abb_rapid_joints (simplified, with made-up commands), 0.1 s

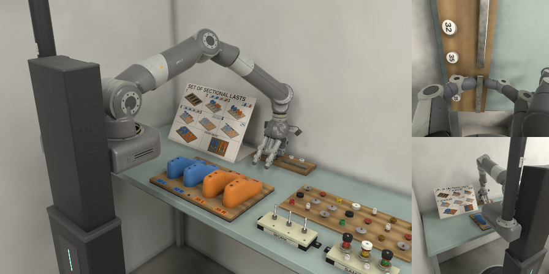R joints -1 67 -31 69 19 62 127, 717 -183 32, 0 0 -100, -100 -2 0, 16, tips 0 -21 158, 30 124 157, 0 18 160, -30 122 159. Torso joints 862. Base. Camera -545 -892 709, 69 61 -38, 66 -75 1
MoveAbsJ [-1.5,67.1,-30.6,68.8,18.7,62.3,127.3], v10, fine, tool0;
g_MoveTo 15.6;
Set_thumb [0.0,-20.8,158.0];
Set_index [30.3,124.4,157.1];
Set_middle [0.0,18.1,159.8];
Set_ring [-30.3,122.3,159.2];
Set_torso [862.3];
Set_base [0.0,0.0,0.0];

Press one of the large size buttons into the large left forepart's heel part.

MoveAbsJ [-1.5,67.0,-30.6,68.9,18.8,62.3,127.3], v10, fine, tool0;
g_MoveTo 6.1;
Set_thumb [0.0,-15.8,158.0];
Set_index [30.3,125.1,157.2];
Set_middle [0.0,13.1,159.8];
Set_ring [-30.3,124.3,157.2];
